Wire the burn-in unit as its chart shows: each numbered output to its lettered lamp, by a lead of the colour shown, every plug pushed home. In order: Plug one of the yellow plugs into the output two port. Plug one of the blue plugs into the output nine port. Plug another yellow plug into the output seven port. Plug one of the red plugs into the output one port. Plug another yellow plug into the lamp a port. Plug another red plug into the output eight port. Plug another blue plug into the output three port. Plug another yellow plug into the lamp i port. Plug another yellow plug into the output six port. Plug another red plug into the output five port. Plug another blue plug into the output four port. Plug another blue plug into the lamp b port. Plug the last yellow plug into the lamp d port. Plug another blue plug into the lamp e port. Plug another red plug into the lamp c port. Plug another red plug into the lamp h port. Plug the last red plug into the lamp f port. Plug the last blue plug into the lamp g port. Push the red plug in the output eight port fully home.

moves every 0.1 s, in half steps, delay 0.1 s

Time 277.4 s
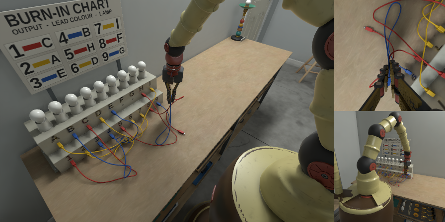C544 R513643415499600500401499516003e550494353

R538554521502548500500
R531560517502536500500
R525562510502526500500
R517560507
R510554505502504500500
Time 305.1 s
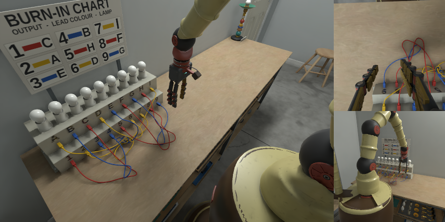C544 R518628399499600500434500425060e558481338

hold
R498502502502500500464
R489512511504500504500
R480526520509500511500
R474538528515500517500
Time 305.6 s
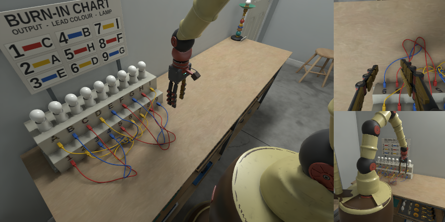C544 R517629400499600502434500425060e557482339

R469544530518500522500e486522525
R465546531522500524500e486526527
R467550531522500524500
R472556526518500522500
R476556522515500515500
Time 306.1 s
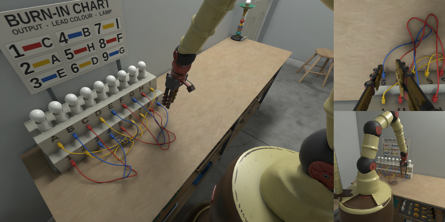C544 R508642408481597516434500425029e554489345

R477558514
R470552501504500504500
R461536489
R459518483
R465504481
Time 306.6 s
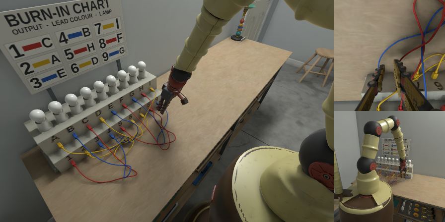C544 R500657411475594522434500425024e549502349

R479498486
R491496491
R498496498
hold
hold
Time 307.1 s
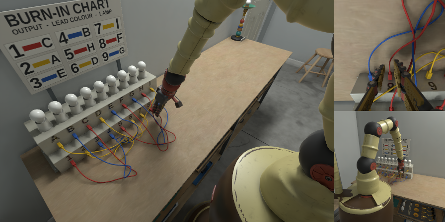C544 R495658409475594523434500425024e546502349

hold
R494502503500500498500
R487508509498500498500
R481514512496500498500
R481514514496500498500
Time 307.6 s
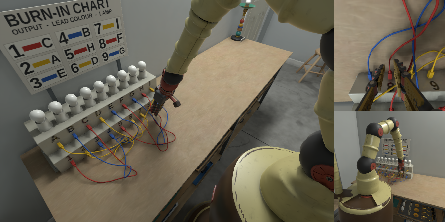C544 R493659410475595522434500425024e543503351

R481510516498500498500
R481506514
R481502514
R483500513
R491500507
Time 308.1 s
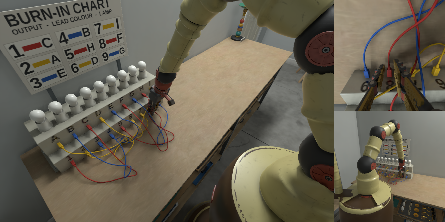C544 R487662415477595520434500425024e538506356

hold
hold
R502496498500500500476
hold
hold
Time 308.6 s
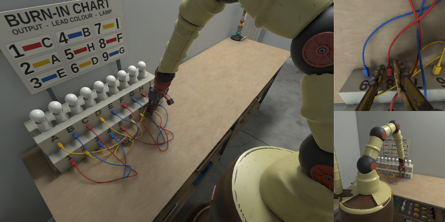C544 R486662416477595520434500425024e537507357

hold
hold
hold
hold
hold
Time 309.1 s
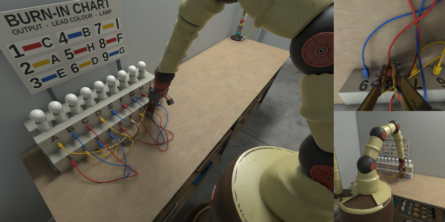C544 R486663416477595520434500425012e537507357

hold
hold
R500494500
R498494502
R496494504502502502500
